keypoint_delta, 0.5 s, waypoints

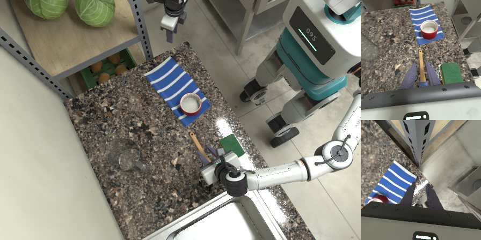R -65 997 669, -10 99 5, 37 -1 93, 36. L 60 1072 206, -30 79 53, 86 -1 51, 33. Camera 1147, -3 95 30, 100 3 0

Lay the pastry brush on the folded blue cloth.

R500500501500500500500500500 L501506495502500501500499504
